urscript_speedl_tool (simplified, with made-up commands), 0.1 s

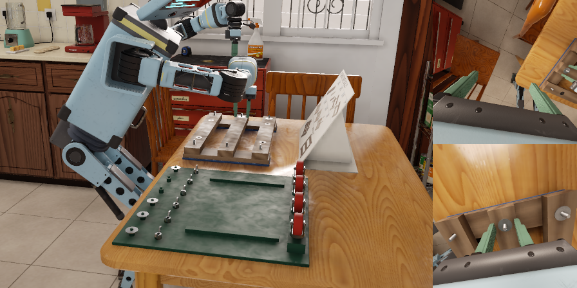R 114 520 1863, 0 100 0, 98 0 -18, 40. L 89 319 2171, 1 100 0, 2 0 -100, 110. Base. Camera 1338, 1 33 94, 100 -2 0

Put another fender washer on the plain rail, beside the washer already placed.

right: speedl(in_tool([0.001, -0.001, -0.031, 0.00, 0.00, 0.00]), a=5)
right: rq_move(162)
left: speedl(in_tool([0.000, 0.000, 0.000, 0.00, 0.00, 0.00]), a=5)
left: rq_move(0)
set_base([0.000, 0.000, 0.00])
